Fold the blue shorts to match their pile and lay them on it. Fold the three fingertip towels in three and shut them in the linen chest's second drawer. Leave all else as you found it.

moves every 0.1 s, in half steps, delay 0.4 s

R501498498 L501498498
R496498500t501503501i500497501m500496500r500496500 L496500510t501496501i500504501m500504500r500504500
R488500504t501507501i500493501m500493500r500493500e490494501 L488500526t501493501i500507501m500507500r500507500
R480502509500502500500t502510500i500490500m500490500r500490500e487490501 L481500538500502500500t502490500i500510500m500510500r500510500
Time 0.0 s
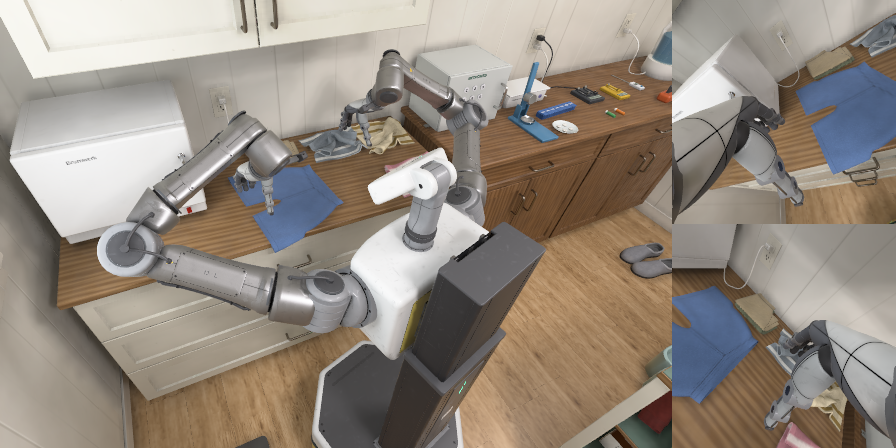C545 R523676528500600500437500578104t509490633i525612635m507613635r489613631e613663532 L457676449500600500563500422104t509510633i525388635m506387635r489387631e409646374

R479502508t502511500i500490499m500489500r500490500e483488501 L479502544t502490500i500510500m500511500r500511500
R479502508502502501500t502509499i500491499m500489500r500489500e482494503 L478502545502502501500t502490500i500510500m500511500r500511500
R477502509502502501500t501509500i500491500m500489500r500489500e481500504 L477502547502502501500t502490500i500510500m500511500r500511500
R477506509500502500500t502509500i500490500m500489500r500489500 L478504550502502501500t502490500i500510500m500511500r500511500
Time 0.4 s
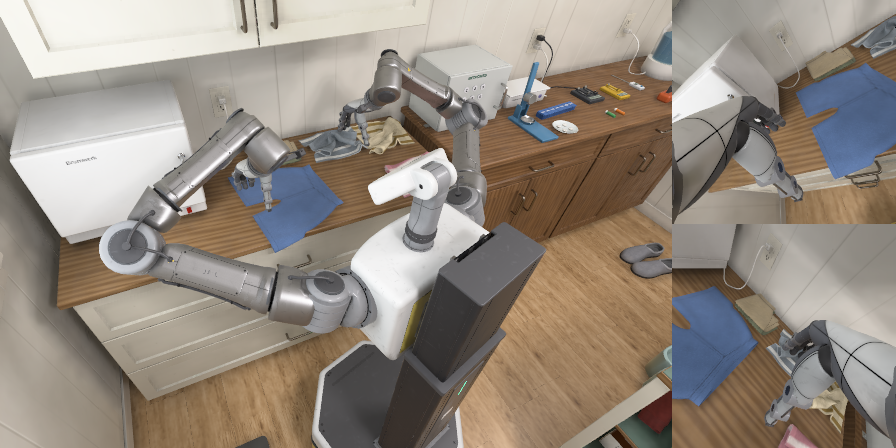C545 R520677529500600500437501578092t510497634i525604636m506606635r489606631e612662532 L454676455500600499563499422092t510503634i525395636m506394635r489394631e409647377

R475508510500502500500t502510500i500490500m500489500r500489500 L477506552t502490500i500510500m500511500r500511500
R474510512502502501500t502511500i500489500m500490500r500490500 L474508552502502501500t502490500i500510500m500510500r500510500
R474510512502504501500t501504500i500495500m500495500r500495500 L476510553502504501500t501497500i500504500m500505500r500505500
R475512510t500503500i500495500m500496500r500497500 L476510553t500498500i500504500m500504500r500503500
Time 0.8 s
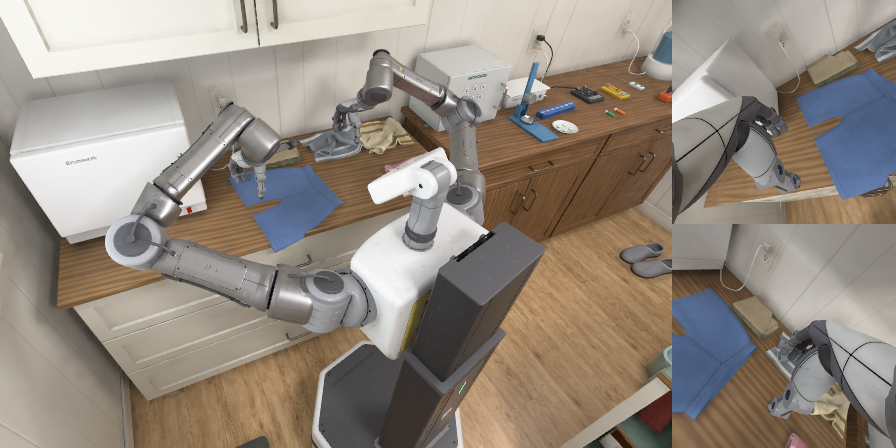C545 R515678531501600500439501579067t512509634i525592635m506592635r489592631e608661533 L449677466500600499561499421066t512490634i525408636m506408635r489408631e409649383

R473516509500502500500t500502500i500498500 L476512553503502499500t500501500m500501500
R472518511500502500500 L476514553503502499500t500494499i500506499m500502499
R471516512502502501500t501511499i500494499m500496499r500499500 L473516554502502501500t500499500i500501500m500501500
R472518511501504503500t500501500i500499500m500501500 L476516553502504501500t500498500i500501500
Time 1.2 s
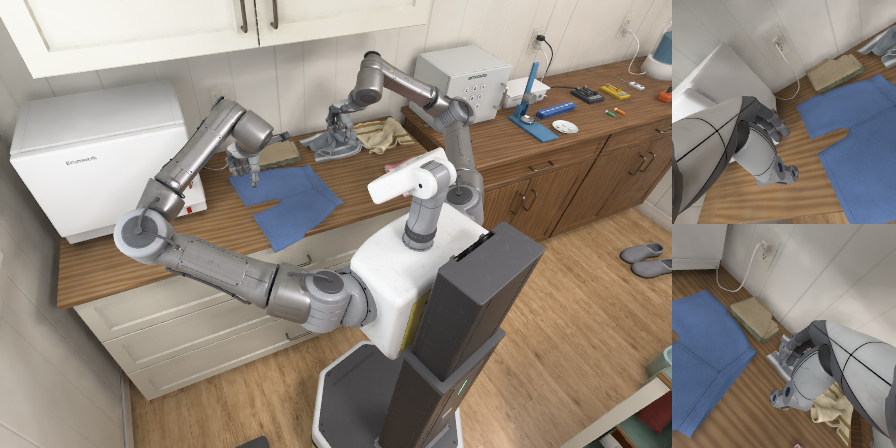C545 R510680534501600500440500580050t513517634i525583635m506583635r489583631e604662534 L444679476500600499560499420050t513483634i525416636m506417635r489417631e410651387

R474520512i500501500m500501500 L476516553i500498500
R474520512502502501500t499496501 L477516552502502501500
R474520512 L477518552502502501500m500499500
R472522511500502500500 L476520549502504501500
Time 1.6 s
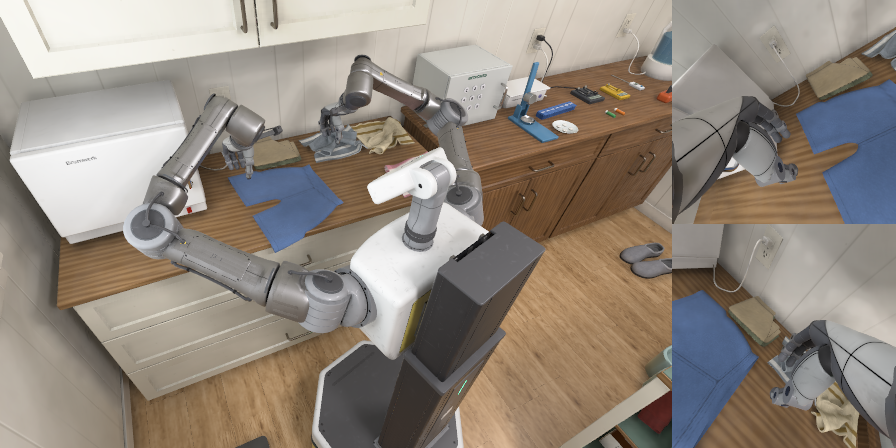C545 R503685537500600500442500582039t514524633i525578635m506579635r489582631e597664535 L437683491500600499558499419045t513481634i525420636m506419635r489418631e412655396

R473522509500504500500 L477520547
R475524510 L478522545
R476526511502502501500 L479526544503502499500
R476528511 L480530542
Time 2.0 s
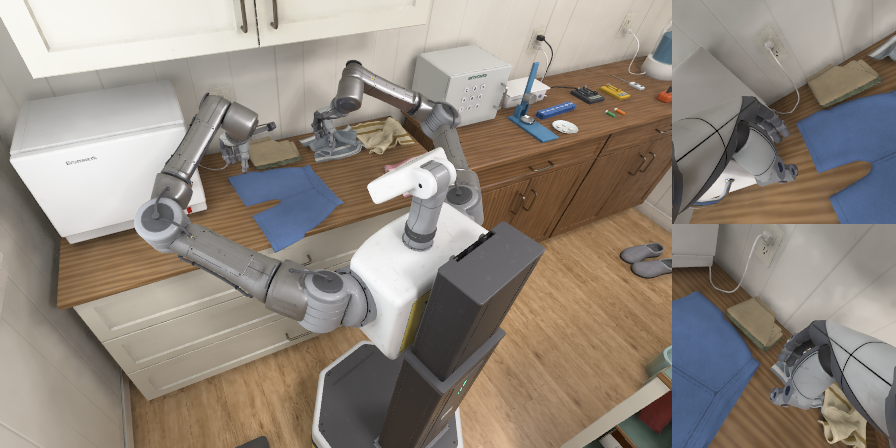C545 R496690541500600500443501582045t514520634i525581635m506581635r489582631e592667535 L432688502500600499556499417045t514480634i525419635m506419635r489418631e414658403

R476532508 L480534542
R477534509500502500500 L481538540503502502500
R479534508 L484538537
R480534506 L484538533
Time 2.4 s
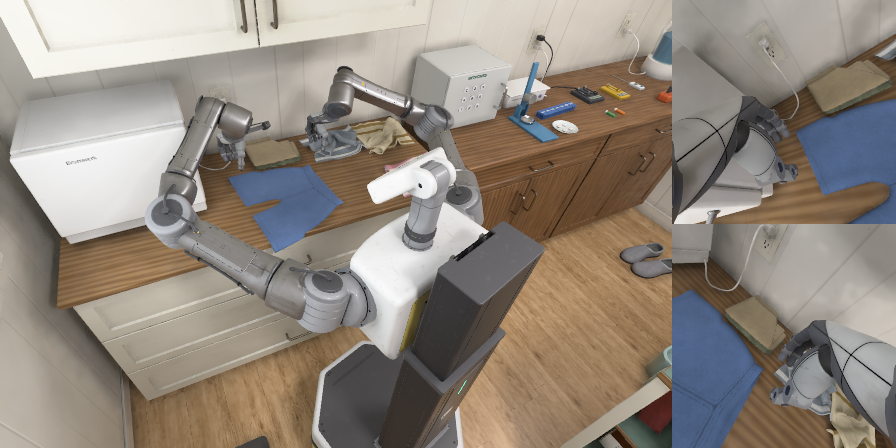C545 R490696543500600500445500583045t514520634i525581635m506581635r489582631e587670536 L427694513501600499555499416046t514480634i525419635m506418635r489418631e416662410

R481534507502502501500 L484540533
R481534507 L485540531500502500500
R483534508 L487538527
R484532506500502500500e482528498 L489536524
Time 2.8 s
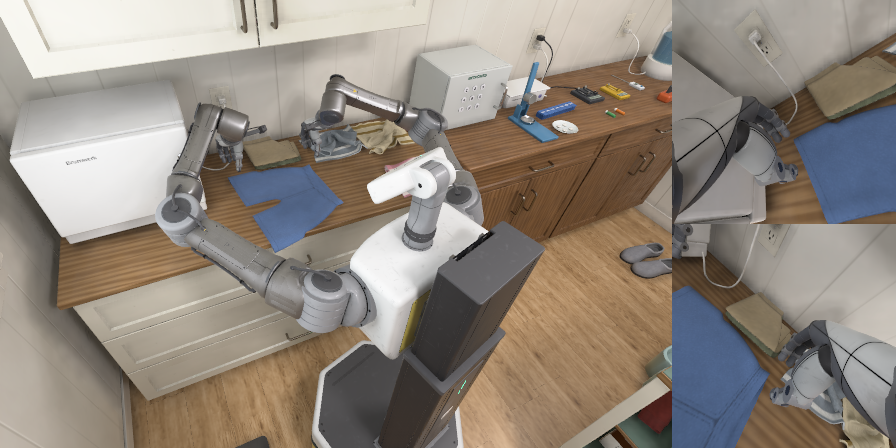C545 R486703546501600500446501584045t514520634i525581635m506581635r489582631e584673535 L423702521500600500554500416046t514480634i525419635m506418635r489418631e418665414

R485530505 L490534522
R491520504 L493524515502502501500
L497508505
R500498496
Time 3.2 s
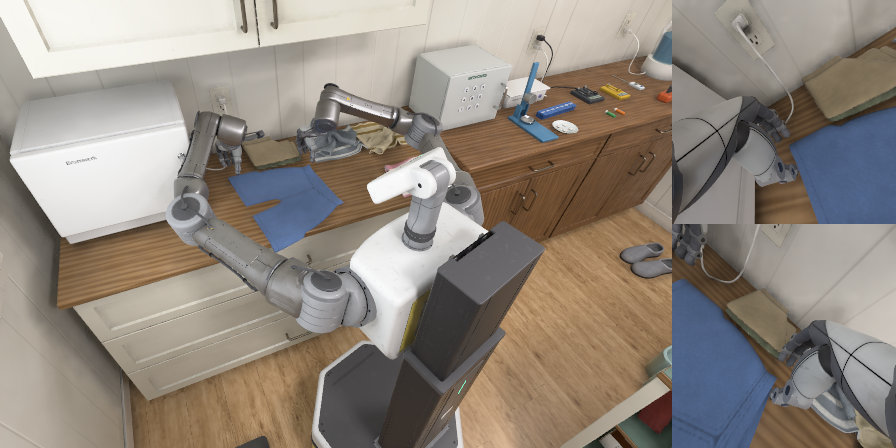C545 R482711548500600500446500584045t514520634i525581635m506581635r489582631e581677535 L420711528500600499553499415046t514480634i525419635m506418635r489418631e421670420

R500498496
hold
hold
hold
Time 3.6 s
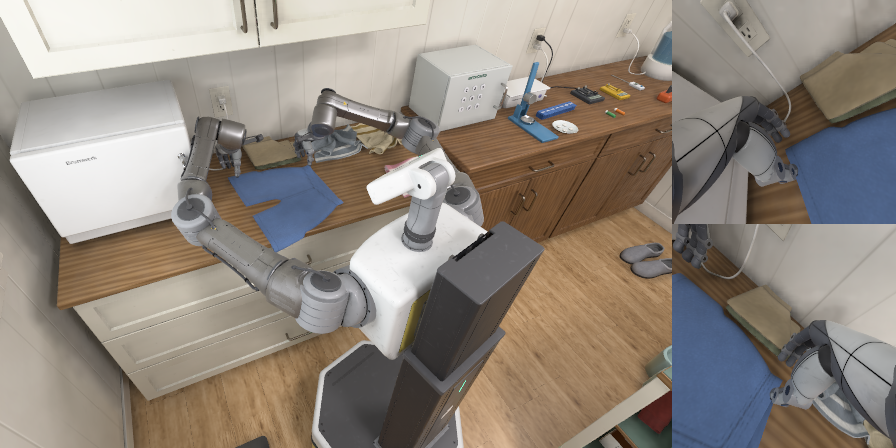C545 R480715548500600500447500585045t514520634i525581635m506581635r489582631e579680535 L419715531500600500553500415046t514480634i525419635m506418635r489418631e423673423

R502496497 L502496497
hold
hold
hold
R499508497 L501508498
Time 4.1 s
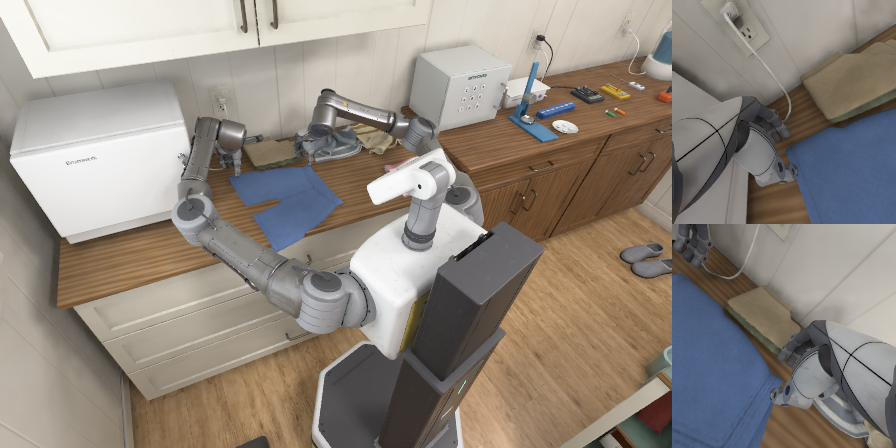C545 R480715548500600500447500585045t514520634i525581635m506581635r489582631e579680535 L419715531500600500553500415046t514480634i525419635m506418635r489418631e423673422

R499518497 L502518501
R498524499 L500526504
R498526499498500499500 L501528506
R499528497 L502528504498500499500
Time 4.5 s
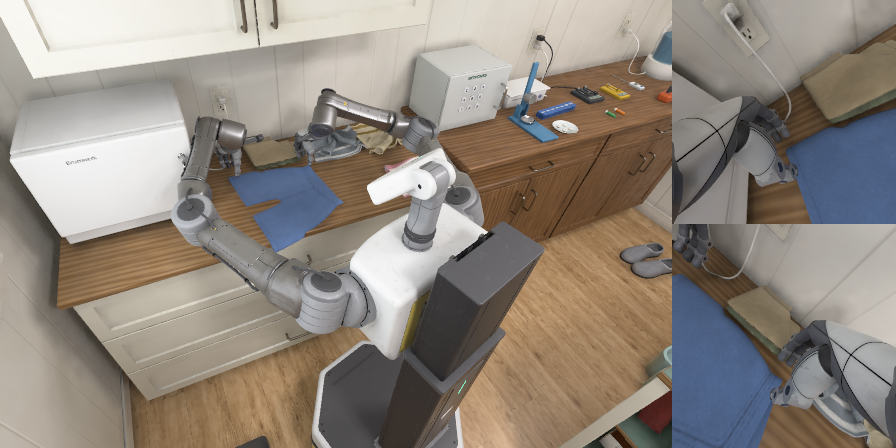C545 R480716548500600500447500585045t514520634i525581635m506581635r489582631e579680535 L419716531500600500553500415046t514480634i525419635m506418635r489418631e423674422

R499528497 L501528503
R499526497 L501524503
R499520497 L501520503
R501510498 L502510501
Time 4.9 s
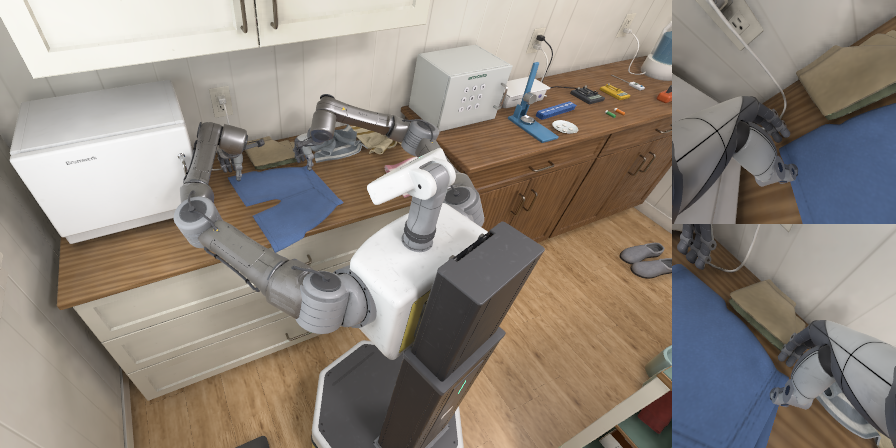C545 R480722548501600499447501585045t514520634i525581635m506581635r489582631e579683535 L419722532500600499553499415046t514480634i525419635m506418635r489418631e424677424

hold
hold
hold
R501502498t501505500i500497500m500497500r500496500 L501502498t500497500i500503500m500503500r500504500
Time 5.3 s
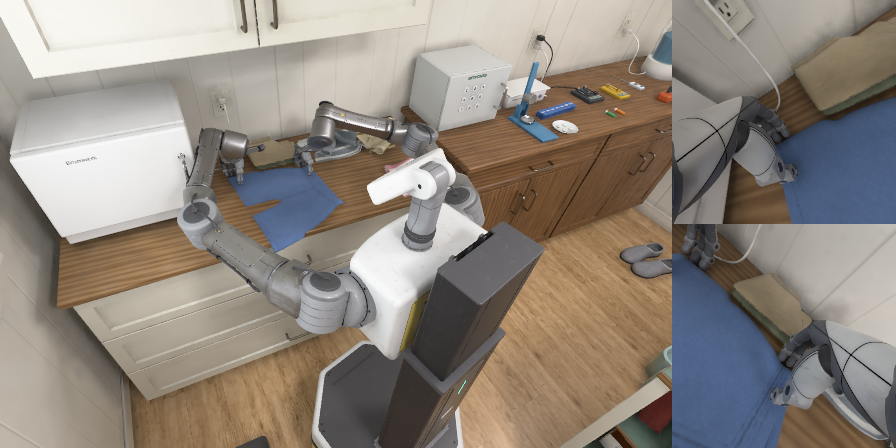C545 R479726548501600499447501585045t514520634i525581635m506581635r489582631e580685535 L419727533500600499553499415046t514480634i525419635m506418635r489418631e425679425

R501504498500500500500t501506500i500496500m500495500r500495500 Lt501496500i500505500m500505500r500505500
Ri500496500r500495500 Lr500505500
Rt501506500i500496500m500495500r500495500 Lt501496500i500505500m500505500r500505500
Rt501506500i500496500m500495500r500495500 Lt501496500i500505500m500505500r500505500
R500504500i500496500m500495500r500495500 Li500505500m500505500r500505500
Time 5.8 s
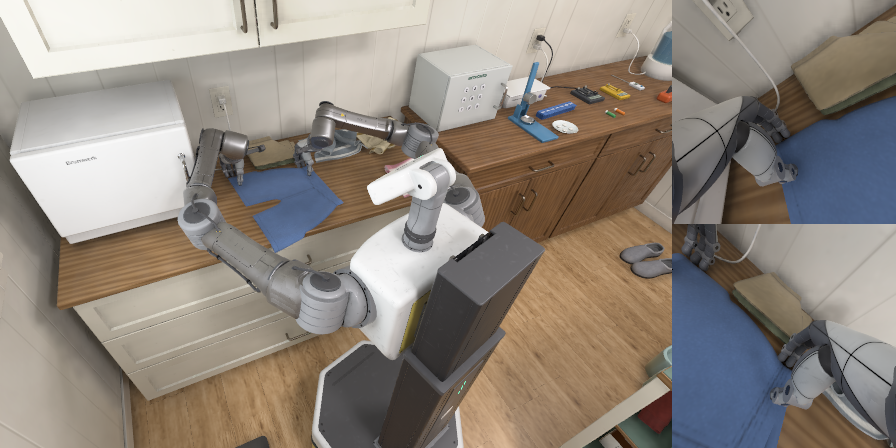C545 R479727548501600499447502585041t514522634i525579635m506579635r489579631e579685535 L419727533500600499553499415042t514479634i525421635m506421635r489421631e425679425

Rt501507499i500496500m500495500r500495500 Lt501496500i500505500m500505500r500505500
Rt501507499i500496500m500495500r500495500 Lt501495500i500505500m500505500r500505500
Rt501507499i500496500m500495500r500495500 Li500505500m500505500r500505500
Rt501506500i500496500m500495500r500495500 Lt501495500i500505500m500505500r500505500
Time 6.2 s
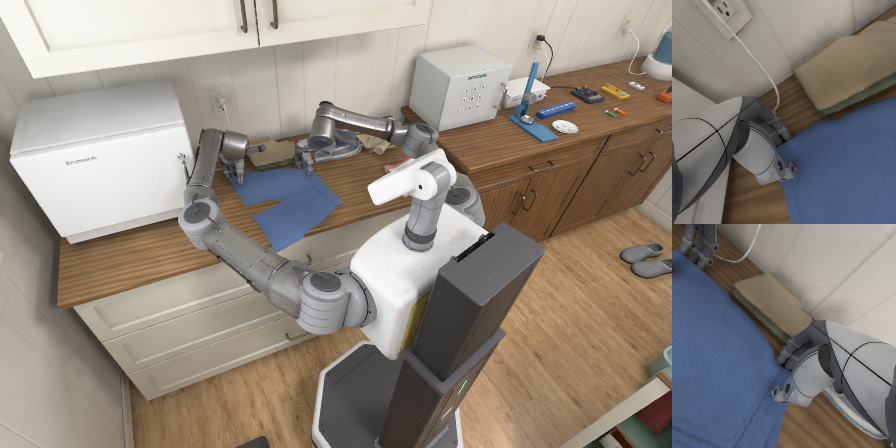C545 R479727548501600498447502585034t514524635i525575635m506574635r489573631e579685535 L419727533500600499553499415034t514477634i525427635m506426635r489426631e425679425

Ri500496500m500495500r500495500 Lt501494500i500505500m500505500r500505500
Rt501506500i500495500m500495500r500495500 Lt501494500i500505500m500505500r500505500
Rt500501500i500495500m500495500r500495500 Lt501494500i500506500m500505500r500505500
Ri500495500m500494500r500495500 Lt501494500i500506500m500505500r500505500
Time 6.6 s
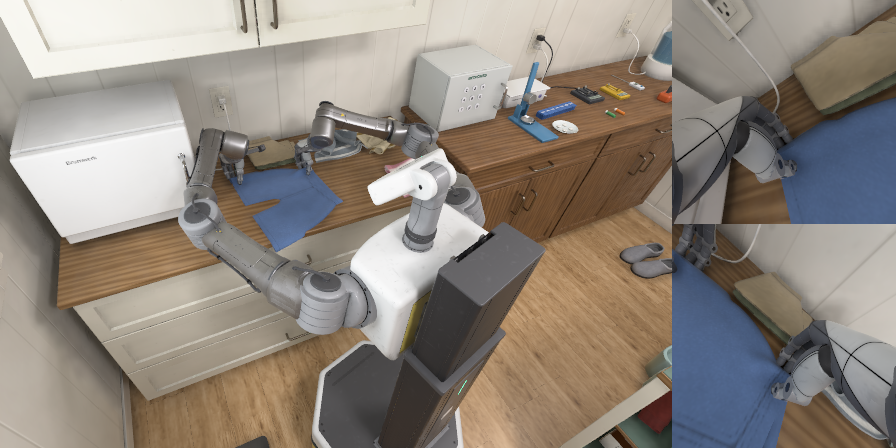C545 R479727548501600499447502585025t515528634i525570635m506568635r489567631e579686535 L419727533500600499553499415026t515474634i525432636m506432635r489432631e425679425

Ri500495500m500494500r500495500 Lt501493500i500506500m500506500r500505500
Ri500495500m500494500r500494500 Lt501492500i500507500m500506500r500505500
Ri500494500m500494500r500494500 L499504497t501497499i500507499m500506499r500505500
Ri500494499m500494499r500494500 Li500507498m500506499r500505500
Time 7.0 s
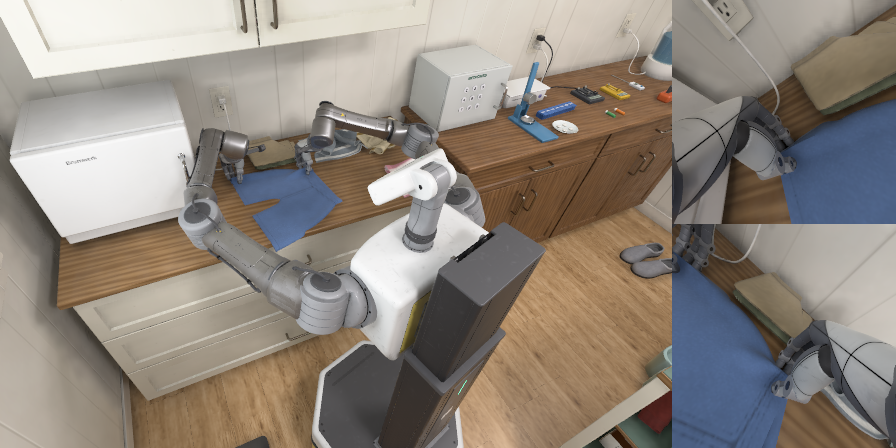C545 R479726548501600499447502585018t515529635i525565635m506562636r489561632e579685535 L419727533500600499553499415016t515470635i525438636m506438636r489438631e425679425

Ri500494499m500494499 Lt501490498i499504499m500502499r500505500
R501504498500500500500i500494499 Lt503476493i497509496m500504497
Lt504465487i496514493m499506496
Ri500496499 Lt505463483i495518491m499508495
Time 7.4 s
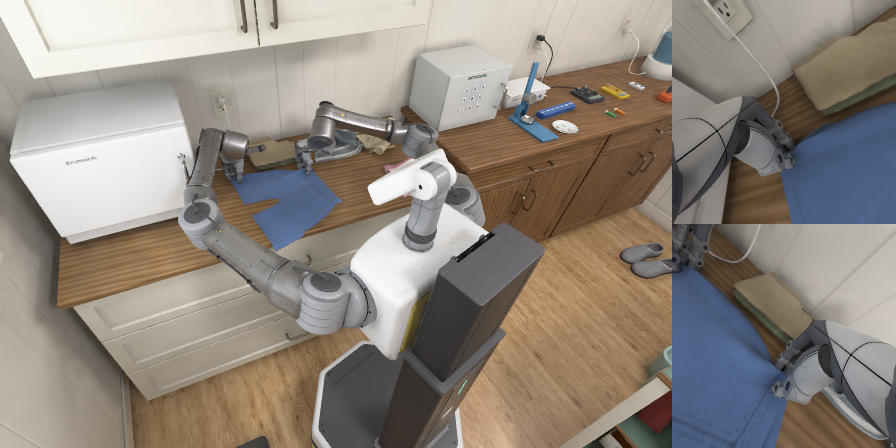C545 R479726548501600499447502585013t515529635i525559636m507556636r489554632e579685535 L419727533500600499553499415005t516467635i525446636m506445635r489445632e425679425

Rt502517496i498495498m499495498 Lt504465484
Rt503530491i496489495m499492496 Lt504465484m500508496
Rt505539484i495484492m499489494 Lt504466484m500509496
R502504501t504536484i496483491m499489493 Lt504466483i494520490
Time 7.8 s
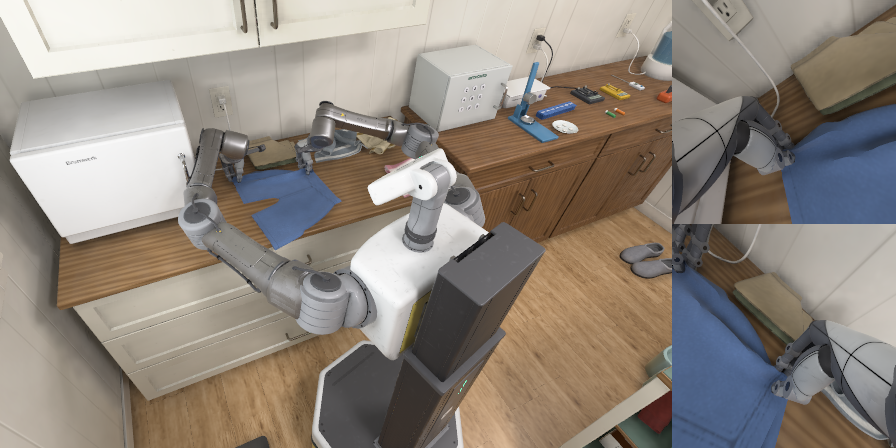C545 R479727548501600498447502585007t515529635i525553635m507552636r489551632e579686535 L419727533500600499553499415000t517461634i522447635m506447634r489449632e425679425

Rt504535484i496482491 Lt504466483m500510495
R502498501t504535484 L499496497t504466483
R501490498t504535484 L502482494t504466484
R503482495502500501500t504535485 L504470490t504466484
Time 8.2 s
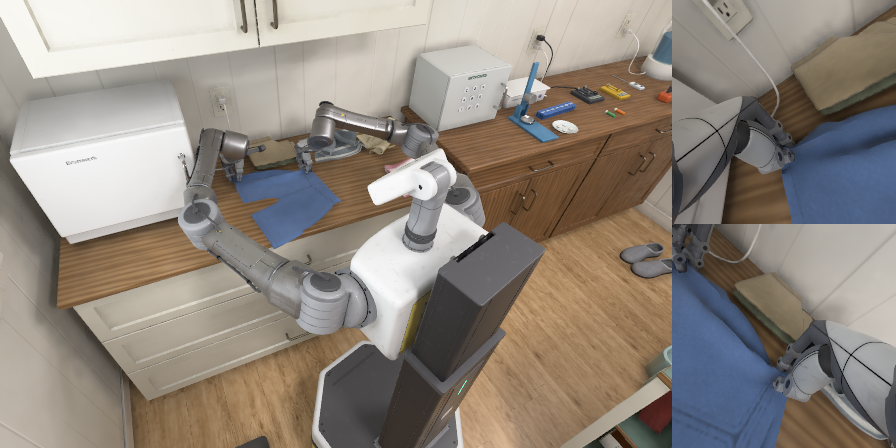C545 R479727548501600498447502585000t516535634i524552635m505552636r489551632e579686535 L419727533500600499553499415000t517460634i526446636m506447635r489449632e425679425

R507474493t504535485 L506462487t504466484
R505472492502500501500t504535485 L509462487t504466484
R505474492502500501500t504535484i494482491 L509462487502500501500t504466484i493521490
R505476492502500501500t504535484 L508464484t504466484e495494492
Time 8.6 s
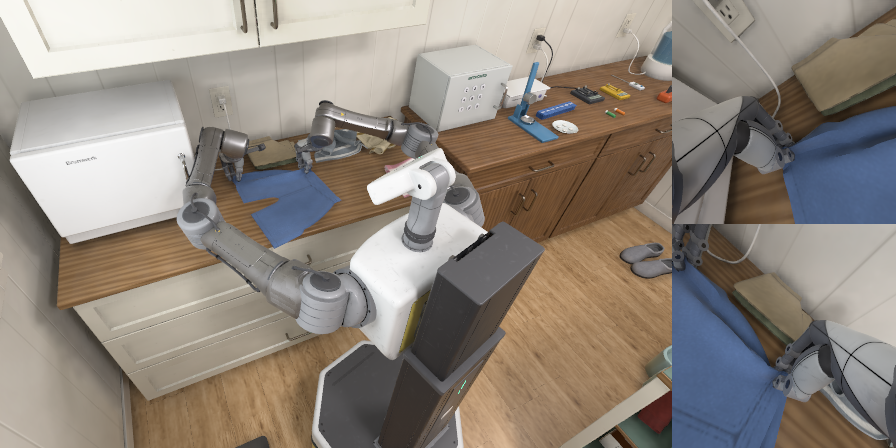C545 R479726548501600498447502585000t516536634i525552635m509553636r489551632e579685535 L419725533500600499553499415000t517459634i526446636m507446635r489449632e424678424

R506478490502500501500t504535484i494481491 L512462481502500501500t504466483m498511494
R507478485503500502500t504535484 L514464478t504465483m498512494
R510476485503500502500t504535484 L515460476502500501500t504465483
R510478485503500502500t504536484 L518462471t504465483
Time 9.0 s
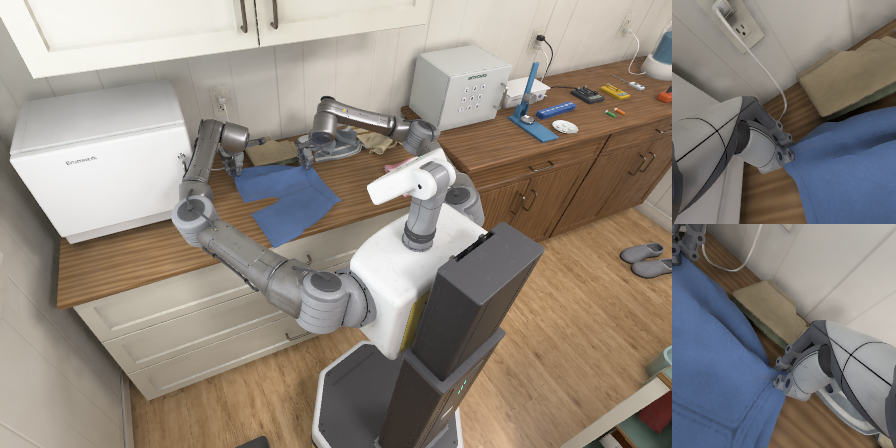C545 R481720547500600500447500585000t516537634i526552635m509554637r489551632e581682535 L421716530500600500553500415000t517459634i526447635m507446635r489449632e422674422

R511480483503500502500t504536484e504500500 L518464469502500501500t504465483m503508496
R510482480503500502500t504536484i494481490e504502500 L519466467t504465483
R511484479503500502500t504536484 L520466465502500501500t504465483
R513484480504500500500t504536484 L523472465t504465483m499510495e492494483
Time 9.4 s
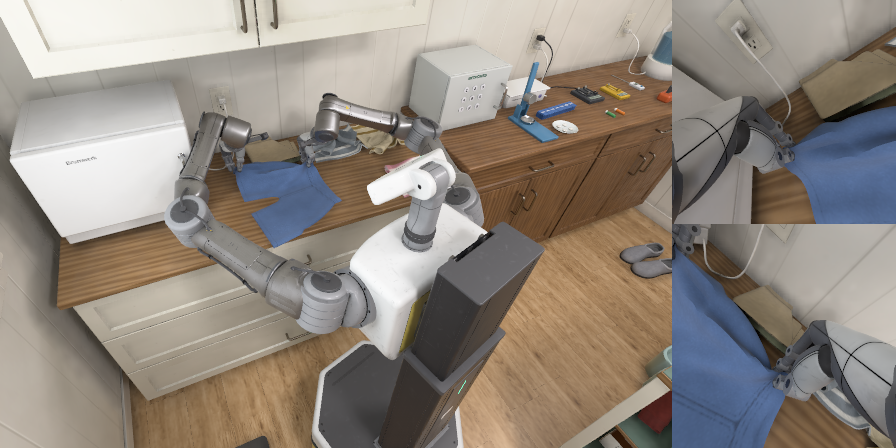C545 R482715544498600503447497585000t516536634i525552635m509553636r489551632e582679535 L424708525499600501553502415000t517459634i526447635m503449634r489451631e420670418

R513484480504500500500t504536484 L520474465502500501500t504465483e492498486
R512486481503500502500t504536484 L520476465t504464483
R513486480505500503500t504536484 L523478465503500499500t504464483
R514490478505498503500t504536484 L524482463502500501500t505464483
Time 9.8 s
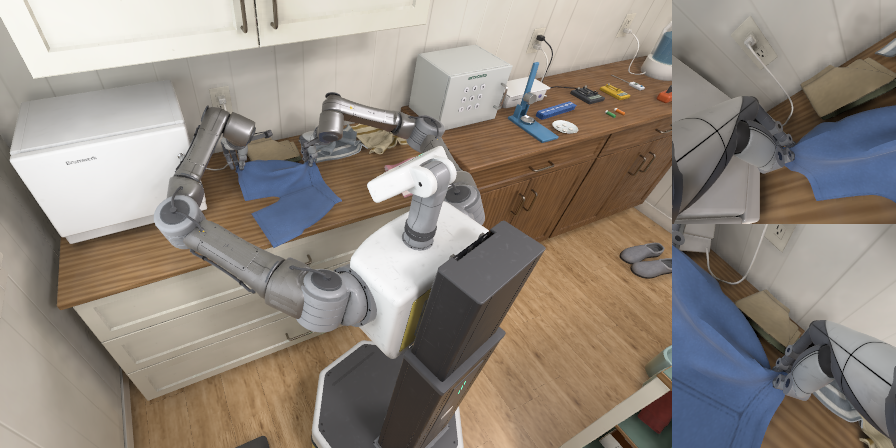C545 R484712540497600505447494585000t516537634i526551635m509554637r489551632e583679535 L428702519498600503553504415000t517459634i526447635m508448635r489449631e417666413

R511490479503498502500t504536484 L521482464502500501500t505464483
R513492480503500502500t504536484 L522484466t505464483
R513492480503500502500t504536484 L520486465500500500500t505464483
R513492480503500502500t504536483 L520488465502500501500t505464482
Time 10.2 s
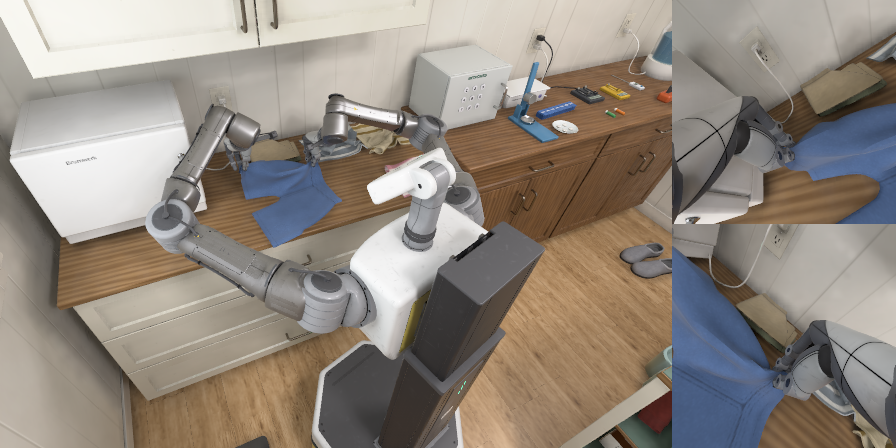C545 R487709537495599509448490585000t516537634i526552635m509554637r489551632e585678536 L432697511497600505553506415000t517459634i526447635m508448635r489449631e415665408

R513494480503500502500t504536483 L522490466502500501500t505464482m497511494
R512496481503500502500t504536483 L520492468t505464482
R511496483503500502500t504536483 L518492471502500501500t505464482
R509496487t504536483 L513494480t505464482
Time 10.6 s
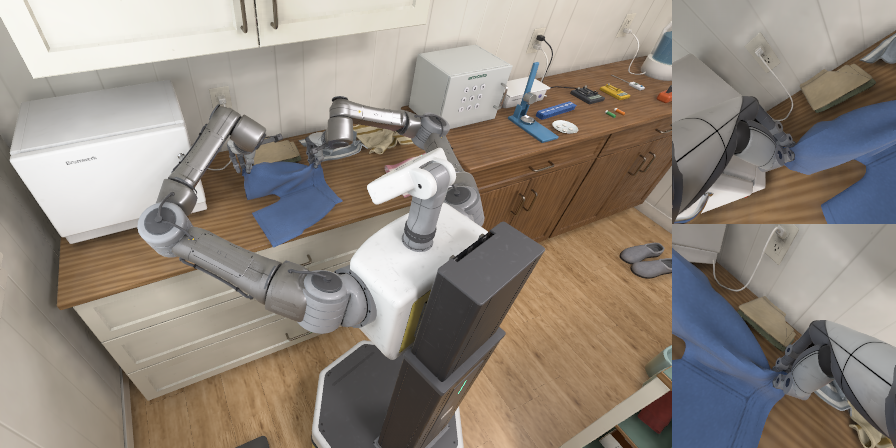C545 R489708533493599512447486584000t516537634i526552635m509554637r489551632e587677536 L437694504496600506553508415000t517459634i527447635m508448635r489449631e413662403

Rt504536483 L506496490t505464482
Rt504536483 Lt505464482
Rt504536483 Lt505464482
Rt504536483 Lt505464482
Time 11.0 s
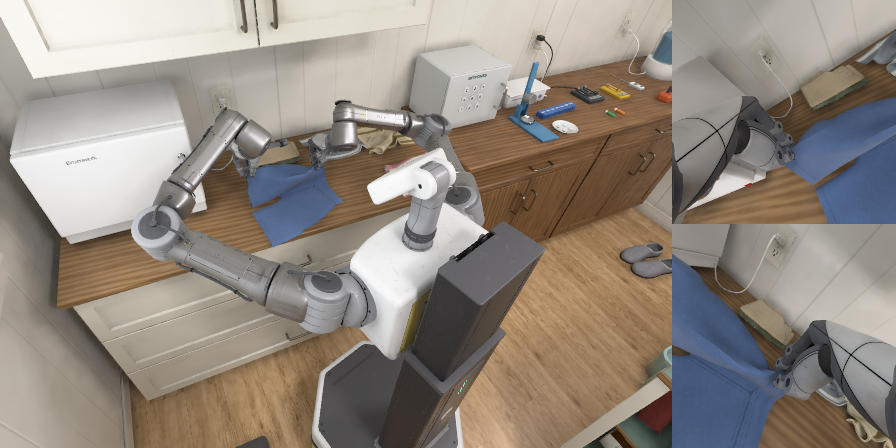C545 R492707529491599514448483584000t516537634i526552635m509554637r489551632e588676536 L441692497495600508553510416000t517459634i527447635m508448635r489449631e411661399

Rt504536483 Lt505464482
Rt504536483 Lt505464482
Rt504536483 Lt505464482
R503500495502500501500t504536483 L504500490t505464482
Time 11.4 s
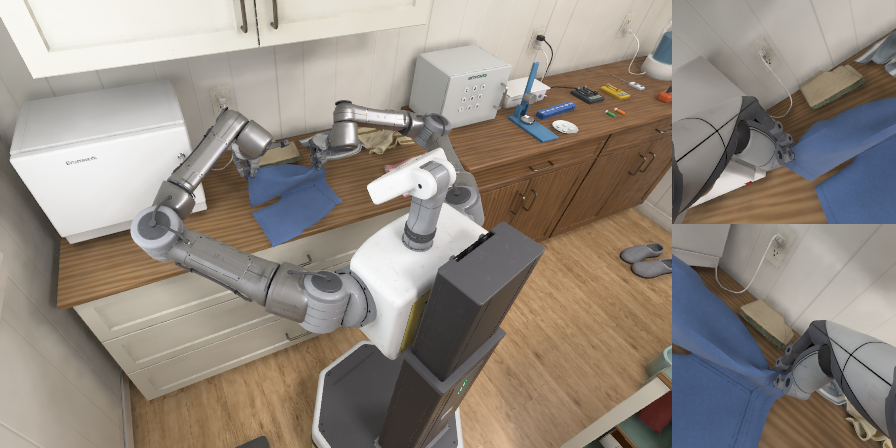C545 R492707529491599514448483584000t516537634i526552635m509554637r489551632e588676536 L441692497495600508553509416000t517459634i527447635m508448635r489449631e411660399

R508500488505500503500t504536483 L511500479503500502500t505464482
R512500481505500503500t504536483 L519500470505500503500t505464482
R513502480506500502500t504536483 L523502465505500503500t505464482
R513504480508500503500t504536483 L523504465505500503500t505464482
R512504477507500504500t504536483 L523508465507500504500t505464482
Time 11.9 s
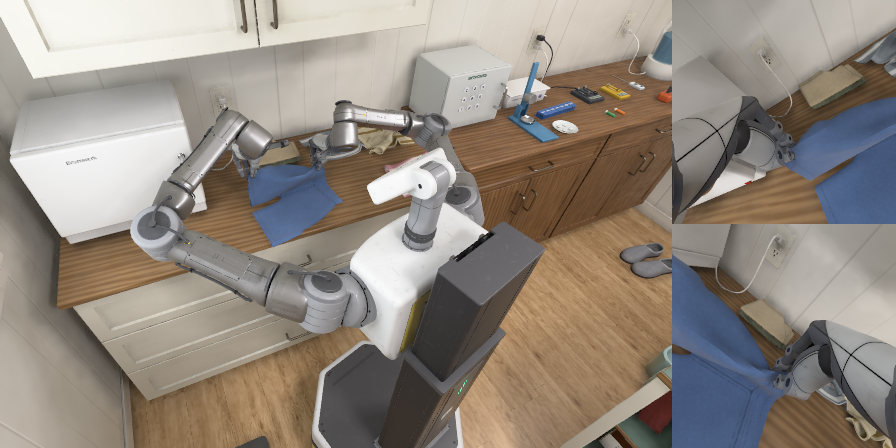C545 R492707528490598515448482584000t516537634i526552635m509554637r489551632e589676536 L441693496495600508553510416000t517459634i527447635m508448635r489449631e411660397

R514504478507500504500t504536483 L524510463507500504500t505464482
R515506476507500504500t504536483 L522512462507500504500t505464482
R515508476507500504500t504536483 L524514463507500504500t505464482
R514508478507500504500t504536483 L524516463507500504500t505464482
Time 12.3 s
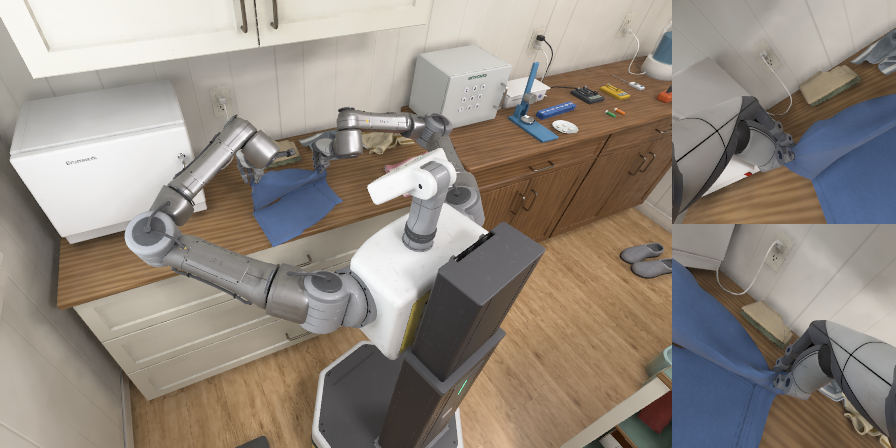C545 R494708524488597520448477582000t516537634i526552635m509554637r489551632e589676536 L446694489492599513552515416000t517459634i527447635m508448635r489449631e409660392

R513510480508500505500t504536483 L524518463505500503500t505464482
R512512477510500504500t504536483 L523522465503500502500t505464482
R512514477510500504500t504536483e492496502 L523528467503500502500t505464482
R511516479508500505500t504536483e494492501 L522532469505500503500t505464482
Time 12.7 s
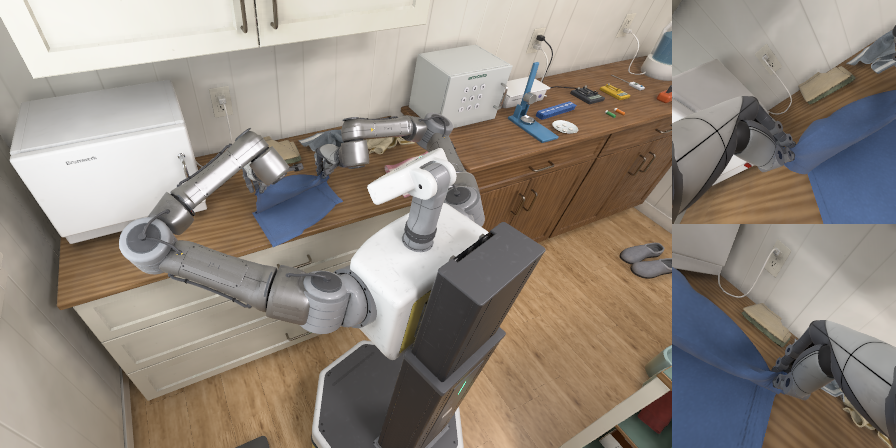C545 R497710520485596524449471581000t516537634i526552635m509554637r489551632e590677536 L450696482489598518552521417000t517459634i527447635m508448635r489449631e409661389

R511514479510500506500t504536483e493494500 L519536470t505464482e497526498
R512516481508500505500t504536483e488496500 L517536473502500504500t505464482e497520501
R509518482508500505500t504536483e488500500 L517536477t505464482e500526507
R511514483508500505500t504536484e488500497 L514532483502500501500t505464482e500526504
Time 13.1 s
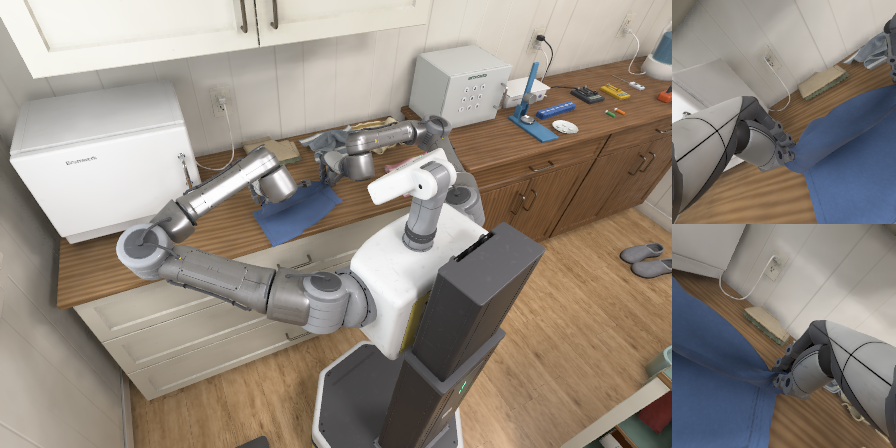C545 R499713516481593531450464579000t516537634i526552635m509554637r489551632e589677536 L455702475487597522551526418000t517459634i527447635m508448635r489449631e408663387

R510516485508500505500t504536484e486498500 L511536486t505464482
R509516487510500504500t504536484e484500499 L510534485t505464482
R507516485508500503500t504535484 L508532488t505464482
R506514487507500504500t504535483e472460496 L508530491t505464482
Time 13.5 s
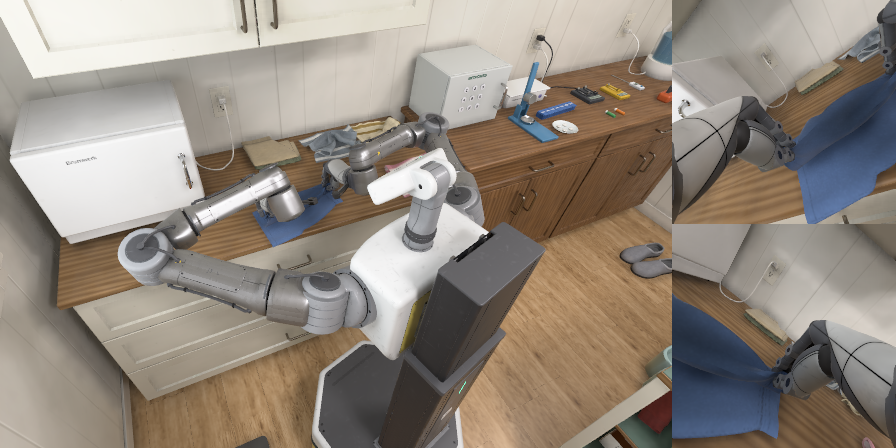C545 R502717512476589538453455576000t516537634i526552635m509554637r489551632e586676536 L459711469485596525550529419000t517459634i527447635m508448635r489449631e407669387

R505510492505500503500t504535483e470440495 L507522493t505464482
R505502496t504535484e489470498 L503508495t505464482
R504500498500500500500t504535484e500494500 Lt505464482
Rt504535484e498496499 Lt505464482
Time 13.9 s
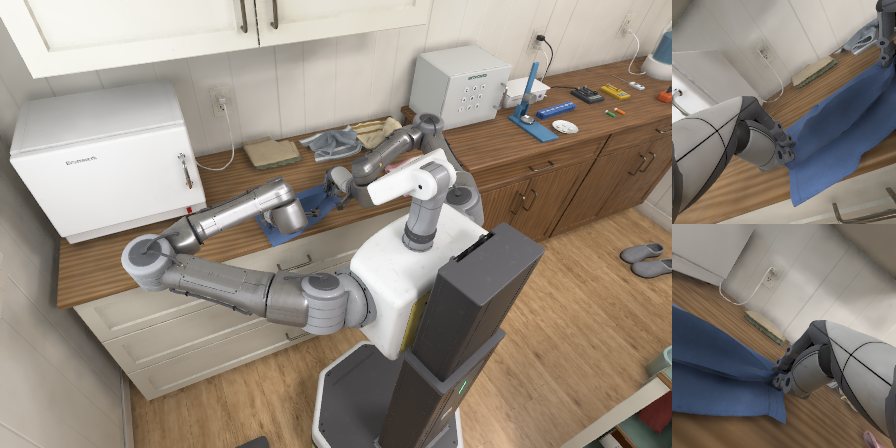C545 R503720510474586543454450573000t516538634i526552635m509555637r489551632e583677535 L460718467485596525550529419000t517459634i527447635m508448635r489449631e407672387

Rt504535484 Lt505464482
Rt504535484 Lt505464482
R501498498t504535484 L500498500t505464482
R499492502t504535484 L498488503503500502500t505464482
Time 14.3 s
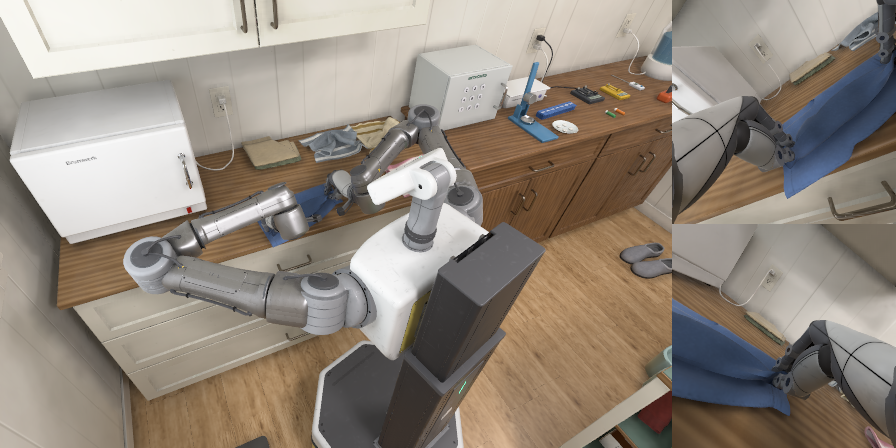C545 R503722509472585545455447572000t516538634i526552635m509555637r489551632e579669535 L461721466485596525550529419000t517459634i527447635m508448635r489449631e407674388

R497490505t504535484e501480498 L495482508505500503500t505464482
R497490505t504535484e499472497 L492482512505500503500t505464482
R496490507t504535484e502476497 L491484513507498504500t505464482
R495492508t504535484e502480497 L490488515508498505500t505464482
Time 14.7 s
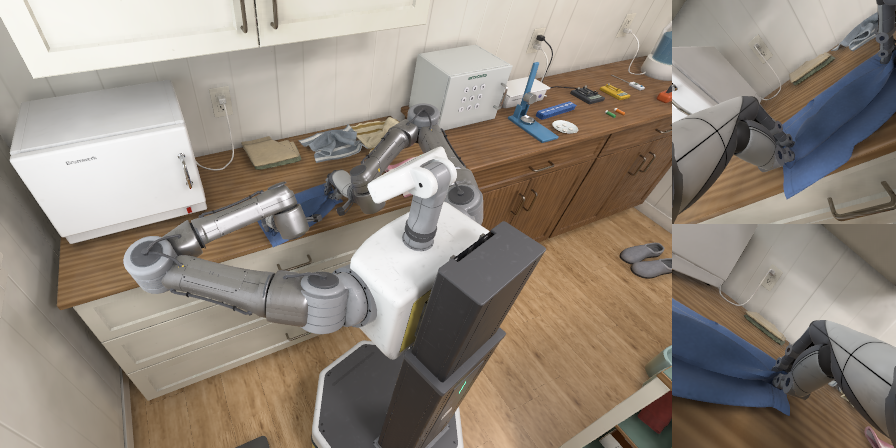C545 R503722509472585545455447572000t516538634i526552635m509555637r489551632e579668535 L461721466485596525550529419000t517459634i527447635m508448635r489449631e407674388

R495494508t504535484e500480496 L489492517508500505500t505464482
R495498508502500501500t504535484e498482496 L488500519510500506500t505464482
R493502507503500502500t504535484e494488498 L490506515513500509500t505464482
R497504505t504535484e492490497 L497510508t505464482
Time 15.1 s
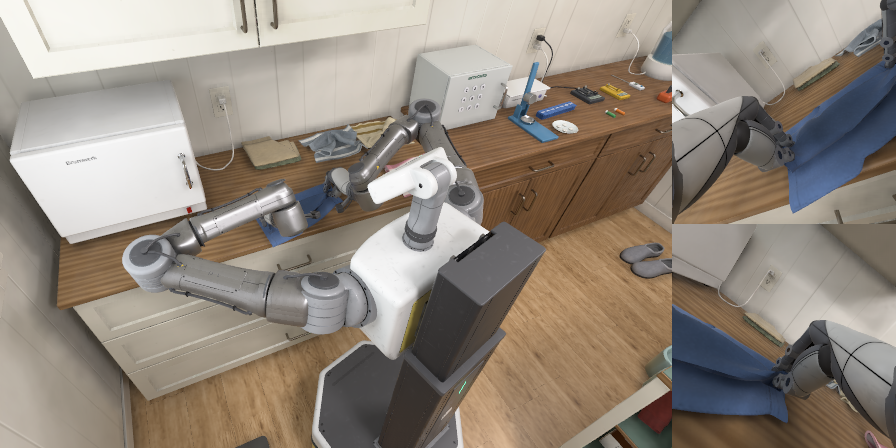C545 R502720511472585545455447572000t516538634i526552635m509555637r489551632e579662534 L459717469482594529550535421000t517459634i527447635m508448635r489449631e407673388

R500508500t504535484e490492496 L503516499503500502500t505464482
R503510495t504535484e488492497 L506518494502500501500t505464482
R504508493t504535484e488494497 L505516492t505464482
Rt504535484e494498498 L504510493t505464482
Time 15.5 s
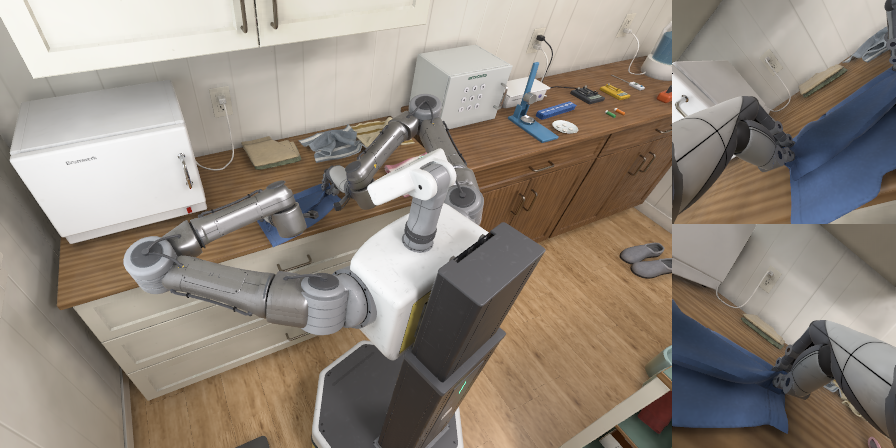C545 R501720513472584546455446571000t516538634i526552635m509555637r489551632e578660533 L456717473477591536548542423000t517459634i527447635m508448635r489449631e407675388

R504500498t504535484 Lt505464482
Rt504535484 Lt505464482
Rt504535484 Lt505464482
Rt504535484 Lt505464482
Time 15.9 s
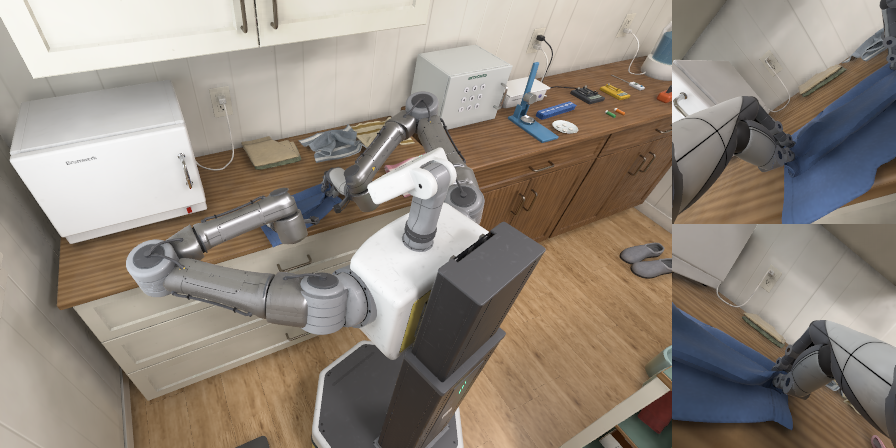C545 R501722512471584546455446571000t516538634i526552635m509555637r489551632e575658533 L457721473477590537548544424000t517459634i527447635m508448635r489449631e407678388

Rt504535484 Lt505464482
R500494500t504535484 L500490500t505464482
R498486503t504535484e504478498 L497478505498500499500t505464482
R496482507498500499500t504535484e504464493 L494470510497500498500t505464482
R495478508497500498500t504535484e512462493 L492466512495500497500t505464482
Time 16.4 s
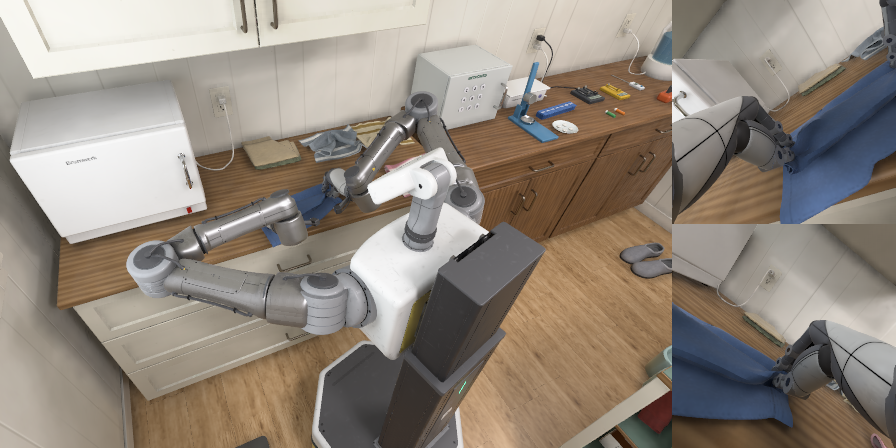C545 R501722512471584546455446571000t516538634i526552635m509555637r489551632e575657533 L457721473477590537548544424000t517459634i527447635m508448635r489449631e407678388

R495478511497500498500t504535484e517470496 L491462513495500497500t505464482
R494478513497500498500t504535484e518478497 L490460515495500497500t505464482
R493478515495500497500t504535484 L490460520495500497500t505464482
R493478515t504535484 L487460520495500497500t505464482
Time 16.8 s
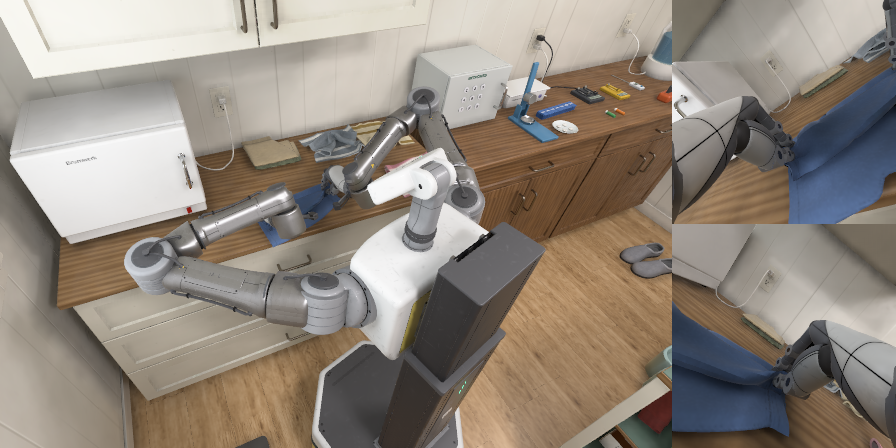C545 R500719514472585545455447572000t516538634i526552635m509555637r489551632e576651531 L455716475478591535548541423000t517459634i527447635m508448635r489449631e407674388

R492478516497500498500t504535484 L483460523497500498500t505464482
R490478515496500500500t504535484 L482460524497500498500t505464482
R489480517496500500500t504535484 L483462527495500497500t505464482
R490482520497500498500t504535484 L482466529495500497500t505464482
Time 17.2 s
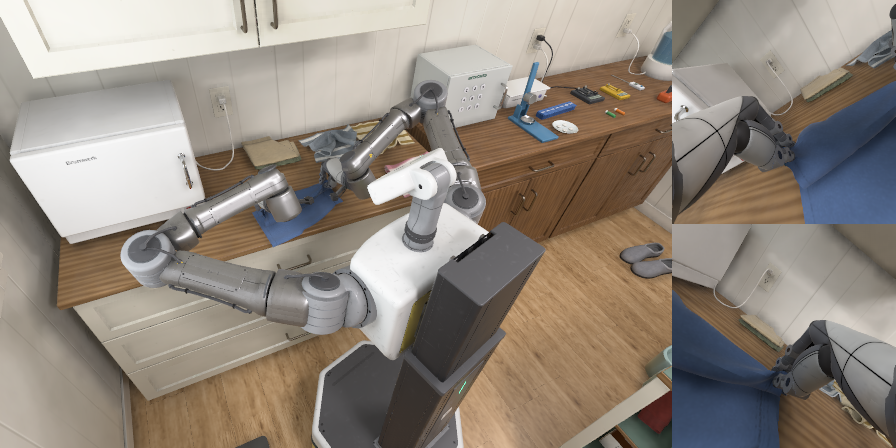C545 R498714517474587542454450574000t516538634i526552635m509555637r489551632e581647531 L453707479480593531549537421000t517459634i527447635m508448635r489449631e407668388

R489484521497498498500t504535484 L481470530497500498500t505464482
R488488523497498498500t504535484 L479474529497500498500t505464482
R488490523497500498500t504535484 L480480528497500498500t505464482
R486492522t504535484 L482484529498500496500t505464482
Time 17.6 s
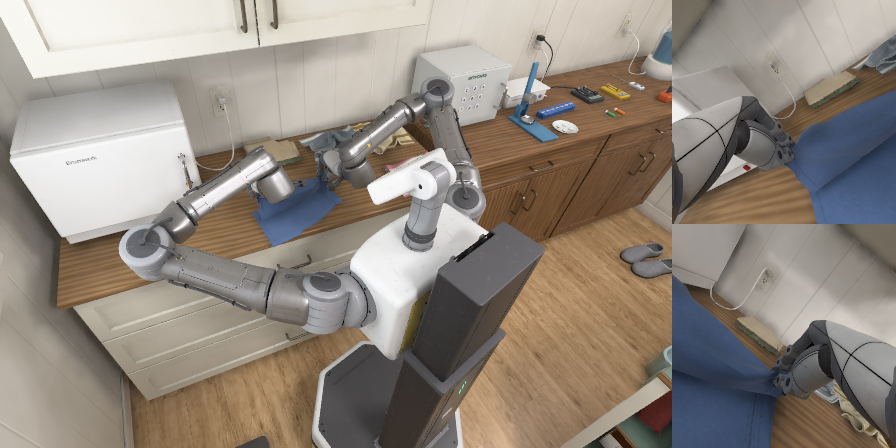C545 R496710521476589539453454575000t516538634i526552635m509555637r489551632e584644530 L449700485483595527550532420000t517459634i527447635m508448635r489449631e408663389

R485494524498500499500t504535484 L482488529498500496500t505464482
R486494522t504535484 L483490527497500498500t505464482
R493496515498500499500t504535484 L488492519t505464482
R498498506t504535484 L496496507500500500500t505464482
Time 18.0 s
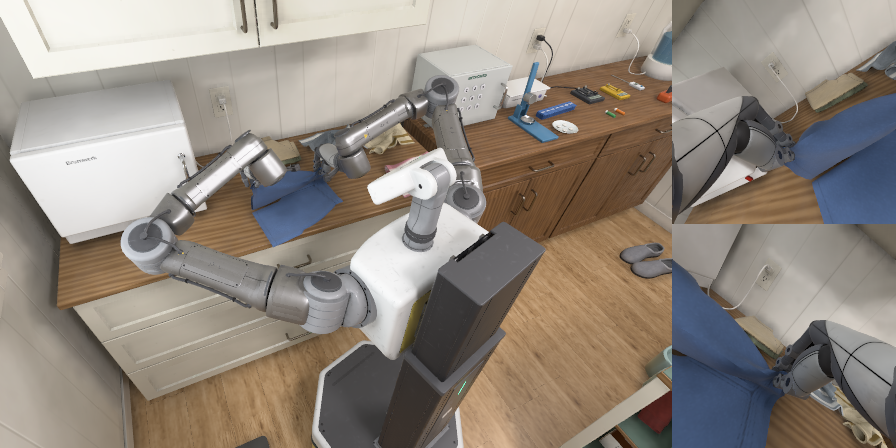C545 R493709526477590537452456576000t516538634i526552635m509555637r489551632e586643530 L445696491484596525551529419000t517459634i527447635m508448635r489449631e409662391

Rt504535484 Lt505464482
Rt504535484 Lt505464482
Rt504535484 Lt505464482
R503500495502500501500t504535484 L503504495t505464482
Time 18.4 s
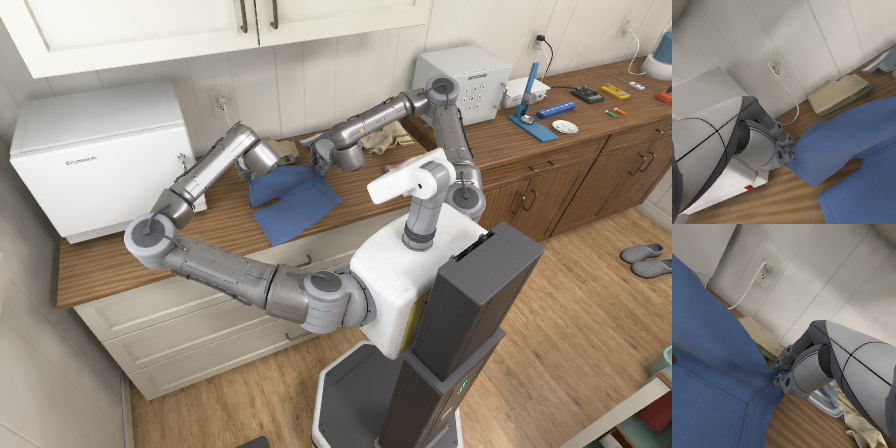C545 R491708530478591536452458577000t516538634i526552635m509555637r489551632e587643530 L441694496486596522551526418000t517459634i527447635m508448635r489449631e410661393

R509502487503500502500t504535484 L508514488502500501500t505464482
R513506480505500503500t504535484 L512524481505500503500t505464482
R512508477505500503500t504535484 L513528475507500504500t505464482
R512510477505500503500t504535484 L514528474507500504500t505464482
